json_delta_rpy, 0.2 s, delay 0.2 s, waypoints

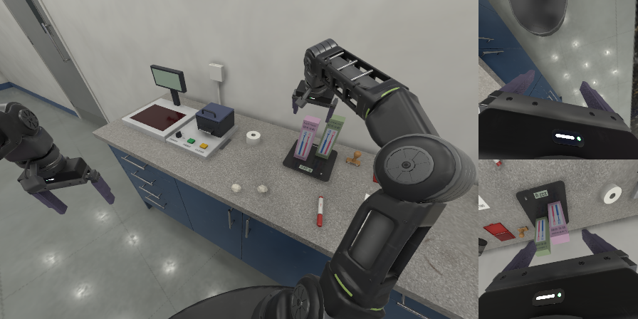R 587 -450 298, 35 -36 -86, 72 70 0, 110. L 444 311 217, 0 0 -100, 0 100 0, 110. Camera 51 -22 669, 69 -19 -70, -26 -96 0

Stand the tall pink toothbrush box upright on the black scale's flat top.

{"right": {"position": {"x": -20.4, "y": 20.5, "z": 24.8}, "rotation": {"roll": 0.2, "pitch": 0.3, "yaw": 0.4}}, "left": {"position": {"x": 0.3, "y": 0.2, "z": -0.1}, "rotation": {"roll": 0.0, "pitch": -0.1, "yaw": 0.0}}}
